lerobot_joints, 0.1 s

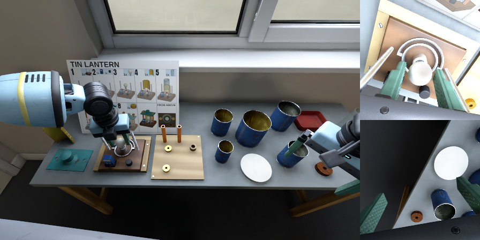R joints 118 69 -89 130 -91 90 -74, 392 -296 205, 1 1 -100, 70 71 1, 110. L joints 120 48 -114 104 86 -67 -108, 491 258 81, -1 -1 -100, 26 -96 1, 44. Torso joints 385. Base. Head 6 50. Camera 199 8 583, 64 7 -77, 11 -99 0
{"right_j1.pos": 117.6, "right_j2.pos": 68.8, "right_j3.pos": -89.3, "right_j4.pos": 130.0, "right_j5.pos": -90.7, "right_j6.pos": 89.6, "right_j7.pos": -74.1, "right_grip.pos": 100, "left_j1.pos": 119.8, "left_j2.pos": 47.9, "left_j3.pos": -113.8, "left_j4.pos": 103.6, "left_j5.pos": 86.0, "left_j6.pos": -67.4, "left_j7.pos": -108.5, "left_grip.pos": 40, "t1.pos": 384.9, "forward.pos": 0.0, "left.pos": 0.0, "turn_left.pos": 0.0, "pan.pos": 6.1, "tilt.pos": 49.9}

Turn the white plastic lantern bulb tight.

{"right_j1.pos": 117.7, "right_j2.pos": 68.8, "right_j3.pos": -89.3, "right_j4.pos": 130.0, "right_j5.pos": -90.6, "right_j6.pos": 89.6, "right_j7.pos": -74.1, "right_grip.pos": 100, "left_j1.pos": 119.9, "left_j2.pos": 48.1, "left_j3.pos": -113.7, "left_j4.pos": 103.8, "left_j5.pos": 85.8, "left_j6.pos": -67.1, "left_j7.pos": -79.4, "left_grip.pos": 40, "t1.pos": 384.3, "forward.pos": 0.0, "left.pos": 0.0, "turn_left.pos": 0.0, "pan.pos": 6.1, "tilt.pos": 49.9}
